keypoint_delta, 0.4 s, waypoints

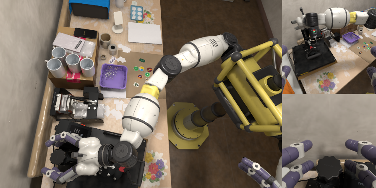R -248 859 12, -91 42 -2, -2 0 100, 80, tips 29 -53 235, 29 53 234, -29 54 235, -29 -54 235. L 453 644 -113, -73 46 50, 58 6 81, 202, tips 29 117 235, 29 -117 234, -29 -117 234, -29 117 234. Camera 1245, 15 92 36, 99 -16 0

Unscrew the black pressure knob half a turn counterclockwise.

R500500500499500523500500477t500511500i500489500m500488500r500510500 L500500500
